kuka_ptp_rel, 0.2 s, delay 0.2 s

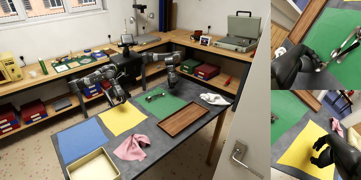R joints 108 78 -76 132 80 -86 53, 411 -296 82, -9 0 -100, 100 0 -9, 26, tips 15 26 124, 23 67 125, 6 67 125, -10 40 66, -21 39 60. L joints 107 39 -79 101 83 -87 41, 515 124 78, -24 10 -97, -90 35 26, 0, tips 15 -43 124, 23 -54 125, 6 -55 124, -10 -43 56, -22 -42 51. Torso joints 176. Base. Camera 1325 -757 823, -71 46 -54, 58 81 -8

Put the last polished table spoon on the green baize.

R: GRIP(26.2)
L: PTP_REL {A1 0.14, A2 -4.12, A3 -0.61, A4 -1.91, A5 -0.41, A6 -2.20, A7 7.64}
